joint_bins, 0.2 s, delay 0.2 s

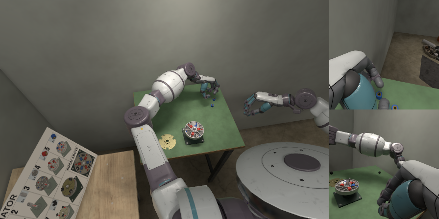R joints 51 76 -21 126 108 -46 -3, 565 -223 185, -8 50 -86, 75 60 28, 0, tips 20 51 153, 30 65 154, 5 64 154. L joints 104 20 -83 65 121 -61 -18, 790 -116 65, -50 -26 -83, -48 88 1, 14, tips 24 -34 133, 26 -83 135, 9 -54 93. Torso joints 428. Base. Camera 45 285 1029, 58 -8 -81, -13 -99 0

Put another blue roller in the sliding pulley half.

128 128 128 128 128 128 128 0 128 128 128 128 128 128 128 128 128 127 126 126 125 128 130 130 30 128 128 128 128 128 128 128 128 128 128 128 128 128
